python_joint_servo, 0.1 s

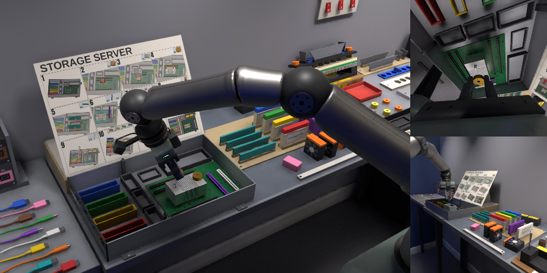R joints -38 57 4 56 -18 88 -33, 542 355 98, -8 -40 -91, 98 -21 0, 24. Torso joints 533. Camera -227 790 825, 68 -46 -57, -53 -85 4
arm.servo_j([-0.670, 0.987, 0.077, 0.979, -0.311, 1.527, -0.570])
arm.gripper.move(0.024)
torso.move(0.533)

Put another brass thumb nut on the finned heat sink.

arm.servo_j([-0.690, 0.986, 0.089, 1.008, -0.351, 1.484, -0.637])
arm.gripper.move(0.000)
